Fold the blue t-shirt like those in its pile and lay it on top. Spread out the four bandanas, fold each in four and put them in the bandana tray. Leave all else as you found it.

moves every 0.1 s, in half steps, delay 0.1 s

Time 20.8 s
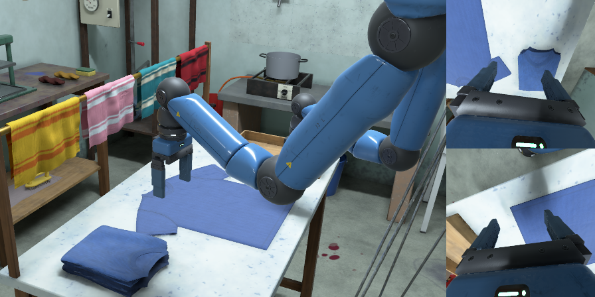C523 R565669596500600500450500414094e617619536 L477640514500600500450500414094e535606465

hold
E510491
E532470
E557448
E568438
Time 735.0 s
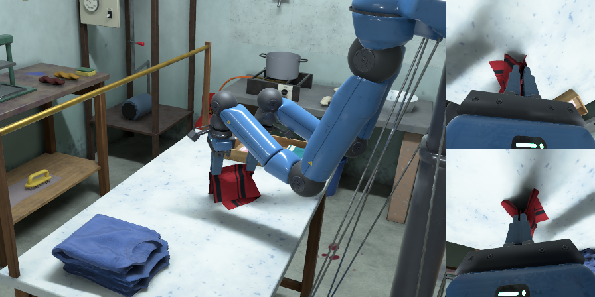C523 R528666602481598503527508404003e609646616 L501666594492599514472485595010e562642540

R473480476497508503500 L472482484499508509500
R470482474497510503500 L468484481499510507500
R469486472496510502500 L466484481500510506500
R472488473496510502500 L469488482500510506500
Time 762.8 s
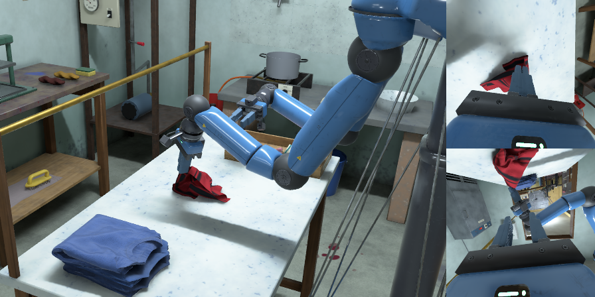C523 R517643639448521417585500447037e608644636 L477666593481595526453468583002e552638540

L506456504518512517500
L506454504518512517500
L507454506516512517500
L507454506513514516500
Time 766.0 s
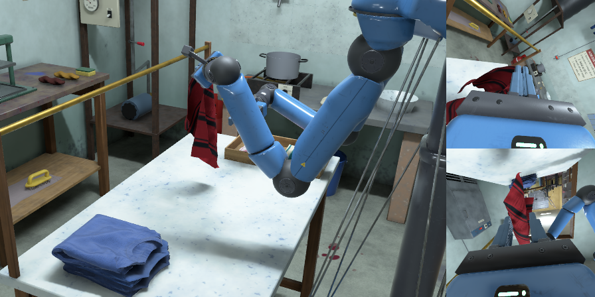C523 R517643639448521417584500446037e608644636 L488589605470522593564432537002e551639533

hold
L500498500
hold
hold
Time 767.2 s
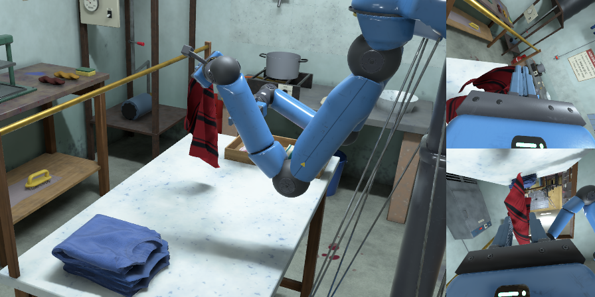C523 R517643639448521417584500446037e608644636 L488589605470522593564432537002e551639533

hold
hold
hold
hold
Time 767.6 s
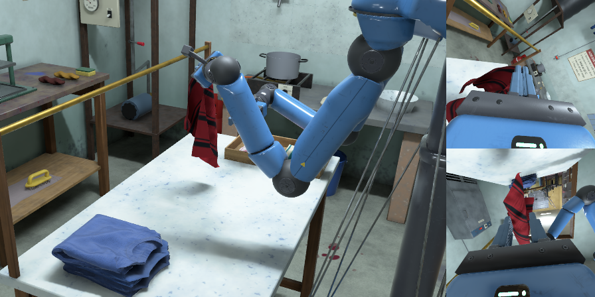C523 R517643639448521417584500446037e608644636 L488589605470522593564432537002e551639533

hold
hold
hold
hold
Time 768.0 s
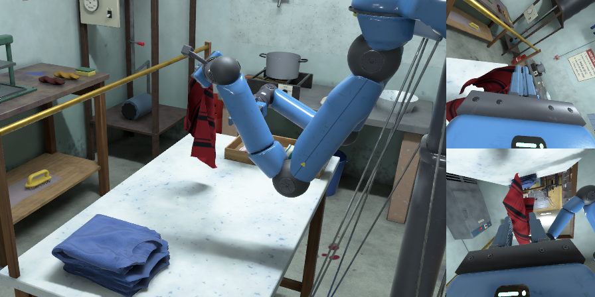C523 R517643639448521417584500446037e608644636 L488589605470522593564432537002e551639533

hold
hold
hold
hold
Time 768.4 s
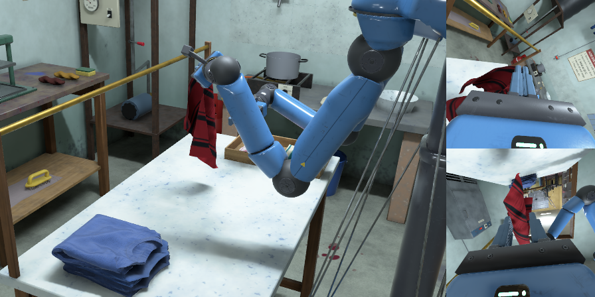C523 R517643639448521417584500446037e608644636 L488589605470522593564432537002e551639533

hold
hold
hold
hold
L501508502
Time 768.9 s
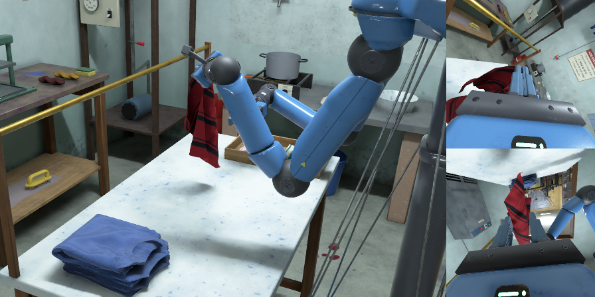C523 R517643639448521417584500446037e608644636 L488589605470522593564432537002e551639533

L503518501499500498500
L505528502500500496500
L505536502500500494500
L507542501500498494500
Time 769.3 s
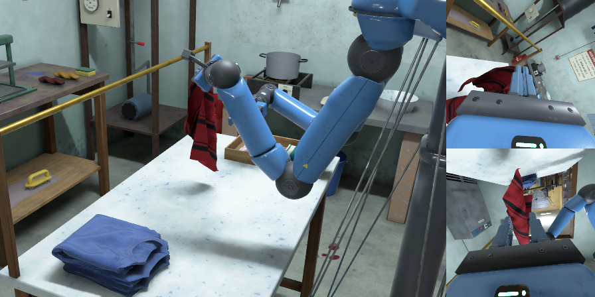C523 R517643639448521417584500446037e608644636 L488594605471523593562431537002e555641532

L508548499499498492500
L512550497498498490500
L513548495496498491500
L516546491497498493500
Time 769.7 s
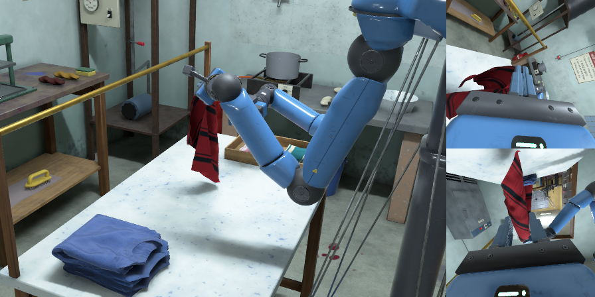C523 R517643639448521417584500447037e608644636 L490603605471526592558428538002e561643530

L519548488496498491500
L523546486498498490500
L524544486498498490500
L525542483496496491500
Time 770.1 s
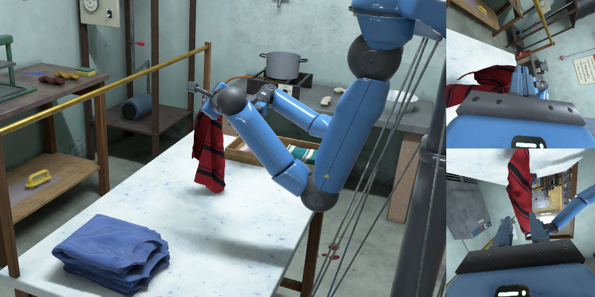C523 R517643639448521417584500447037e608644636 L494614603471530591552425541002e570646527

L525542483496496491500
L525540483496498491500
L527540480496498491500
L528540480496498491500
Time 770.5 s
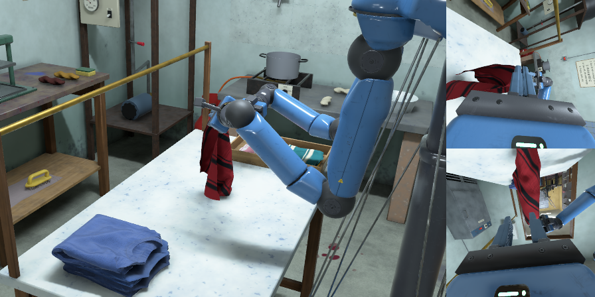C523 R517643639448521417584500447037e608644636 L500623599471534589545423544002e579647523

L528538480494498492500
L530536479494498490500
L530536479494498490500
L530538477494496490500
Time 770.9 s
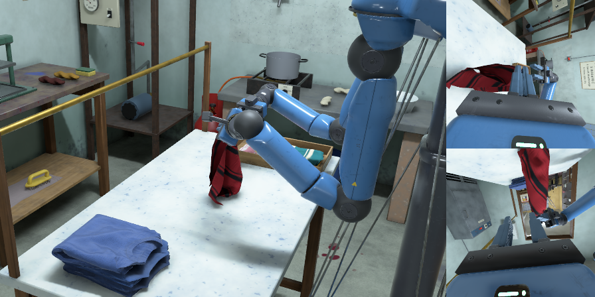C523 R517643639448521417584500447037e608644636 L506632594472540587539421548002e588647519

L530538477494496490500
L530536477491494489500
L530538477488492487500
L532538478486490486500
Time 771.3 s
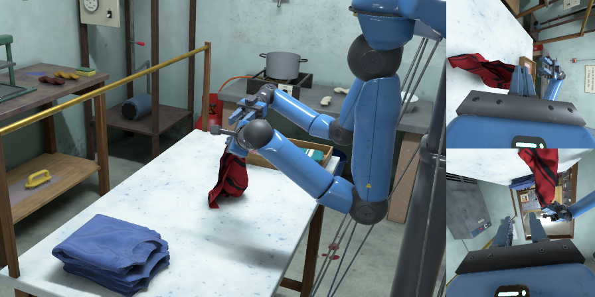C523 R517643639448521417584500447037e608644636 L513640589473547584530421554002e597647516

L533538476484488487500
L531538476481488486500
L530536477481488486500
L528534478483486485500
